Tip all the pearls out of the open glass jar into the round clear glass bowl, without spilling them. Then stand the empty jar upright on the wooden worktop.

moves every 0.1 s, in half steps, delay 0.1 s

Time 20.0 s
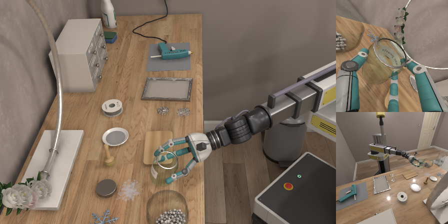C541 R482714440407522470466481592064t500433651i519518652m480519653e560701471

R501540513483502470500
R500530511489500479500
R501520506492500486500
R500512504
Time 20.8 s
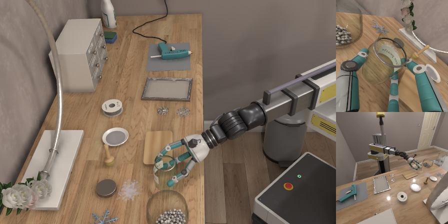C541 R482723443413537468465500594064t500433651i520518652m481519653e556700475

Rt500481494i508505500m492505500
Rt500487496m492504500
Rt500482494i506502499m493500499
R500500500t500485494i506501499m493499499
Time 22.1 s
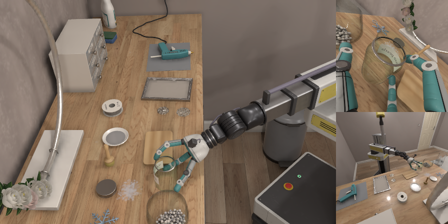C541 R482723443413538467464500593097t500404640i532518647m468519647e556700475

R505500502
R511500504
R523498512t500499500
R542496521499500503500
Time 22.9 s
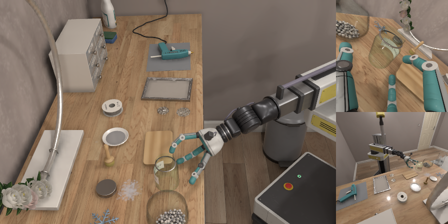C541 R497720450411532466464500593096t500403640i531518646m469518647e572700483

R560470522495500513500
R541476515496500511500
R520486507t500499500
R508494503499500503500
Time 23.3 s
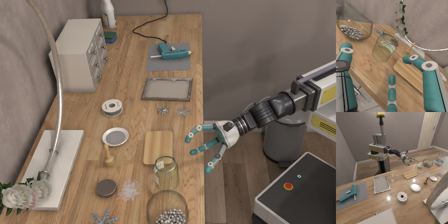C541 R506715453409525465464500593096t500403640i531518646m469518647e582700487

hold
R500500500
Rt500501500
hold
hold
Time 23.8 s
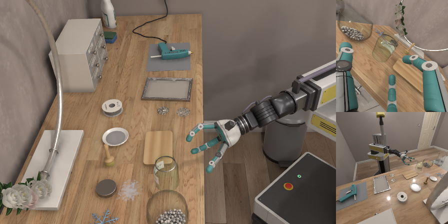C541 R506715454409524465464500593096t500404640i531518646m469518647e583700487

hold
Rt500499500
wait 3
Rt500501500
hold
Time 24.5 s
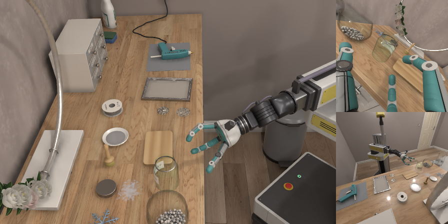C541 R506715454409525466464500593096t500403640i531518646m469518647e583700487

hold
hold
Rt500499500
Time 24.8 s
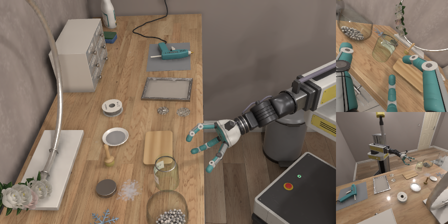C541 R506715454409525466464500593096t500404640i531518646m469518647e583700487

hold
hold
Rt500501500
hold
hold
hold
Rt500499500
hold
hold
hold
Rt500501500
hold
hold
hold
Rt500499500
hold
hold
hold
Rt500501500
hold
hold
hold
Rt500499500
hold
hold
Rt500501500
hold
hold
hold
Rt500499500
hold
hold
hold
Rt500501500
hold
hold
hold
Rt500499500
hold
hold
hold
Rt500501500
hold
hold
hold
Rt500499500
hold
hold
hold
Rt500501500
hold
hold
hold
Rt500499500
hold
hold
Rt500501500
hold
hold
hold
Rt500499500
hold
hold
hold
Rt500501500
hold
hold
hold
Rt500499500
hold
hold
hold
Rt500501500
hold
hold
hold
Rt500499500
hold
hold
Rt500501500
hold
hold
hold
Rt500499500
hold
hold
hold
Rt500501500
hold
hold
hold
Rt500499500
hold
hold
hold
Rt500501500
hold
hold
hold
Rt500499500
hold
hold
hold
Rt500501500
hold
hold
hold
Rt500499500
hold
hold
Rt500501500
hold
hold
hold
Rt500499500
hold
hold
hold
Rt500501500
hold
hold
hold
Rt500499500
hold
hold
hold
Rt500501500
hold
hold
hold
Rt500499500
hold
hold
hold
Rt500501500
done
